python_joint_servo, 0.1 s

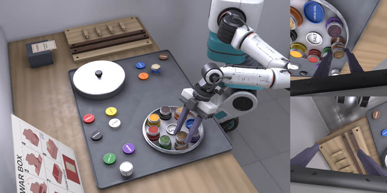R joints 124 17 -107 68 -58 97 -132, 514 -107 253, 0 0 -100, 0 100 0, 128. L joints 98 144 -90 128 71 -77 39, 160 637 74, 26 37 -89, -82 58 0, 44. Torso joints 274. Base. Camera 100 1378 983, 19 -69 -69, -97 -25 -1
right.servo_j([2.167, 0.303, -1.865, 1.189, -1.011, 1.696, -2.306])
right.gripper.move(0.128)
left.servo_j([1.718, 2.512, -1.570, 2.233, 1.236, -1.348, 0.687])
left.gripper.move(0.044)
torso.move(0.274)
base.move(0.000, 0.000, 0.000)

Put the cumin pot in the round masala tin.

left.servo_j([1.723, 2.517, -1.631, 2.232, 1.194, -1.303, 0.698])
left.gripper.move(0.035)
